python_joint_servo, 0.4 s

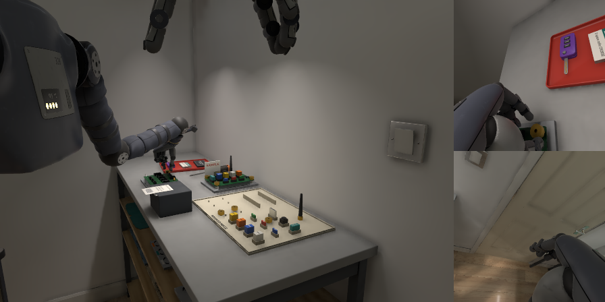R joints 118 73 -77 132 91 -95 58, 400 -270 454, 0 0 -100, 100 0 0, 96, tips 15 -12 123, 21 106 124, 4 106 125, -13 107 122, -28 104 102. L joints 1 35 49 76 -16 -99 81, 212 748 54, 1 1 -100, 74 -67 0, 15, tips 15 -26 124, 15 -68 126, 7 -43 74, -9 -40 66, -22 -39 59. Torso joints 820. Base. Camera 390 -574 414, 6 97 -21, 100 -6 0
right.servo_j([2.065, 1.281, -1.346, 2.295, 1.591, -1.659, 1.011])
right.gripper.move(0.096)
right.move_thumb(0.015, -0.012, 0.123)
right.move_index(0.021, 0.106, 0.124)
right.move_middle(0.004, 0.106, 0.125)
right.move_ring(-0.013, 0.107, 0.122)
right.move_little(-0.028, 0.104, 0.102)
left.servo_j([0.012, 0.607, 0.863, 1.323, -0.271, -1.720, 1.410])
left.gripper.move(0.015)
left.move_thumb(0.015, -0.026, 0.124)
left.move_index(0.015, -0.068, 0.126)
left.move_middle(0.007, -0.043, 0.074)
left.move_ring(-0.009, -0.040, 0.066)
left.move_little(-0.022, -0.039, 0.059)
torso.move(0.820)
base.move(0.000, 0.000, 0.000)

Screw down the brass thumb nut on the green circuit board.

right.servo_j([2.066, 1.283, -1.345, 2.296, 1.594, -1.660, 1.010])
left.servo_j([0.304, 0.707, 0.854, 0.917, -0.433, -1.889, 1.865])
left.move_middle(0.006, -0.043, 0.074)
left.move_little(-0.021, -0.039, 0.059)
